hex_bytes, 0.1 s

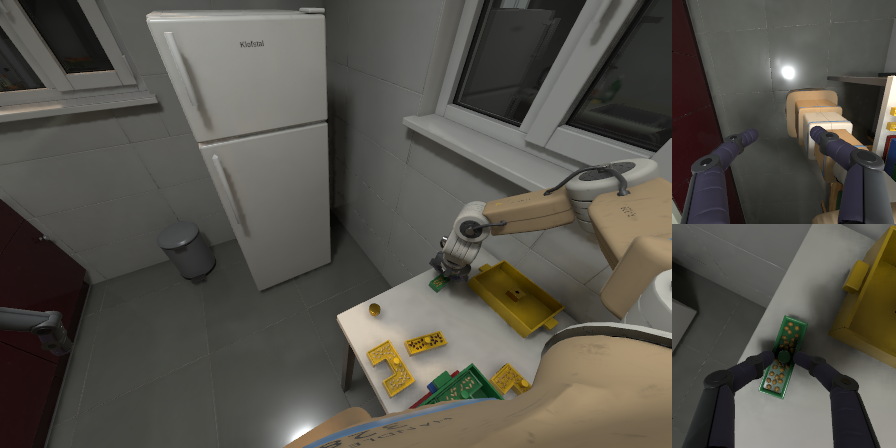R 354 632 441, 25 92 31, 79 -1 -62, 22, tips 0 -19 146, 0 19 147. L -380 313 94, 0 100 0, 90 0 44, 59, tips 0 38 146, 0 -38 146. Base. Head -26 43. Camera 1478, 0 68 73, 100 0 0

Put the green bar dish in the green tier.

81C8047CE872784652D34800800800800800800800800800800800800869800800800800800800800800800800800
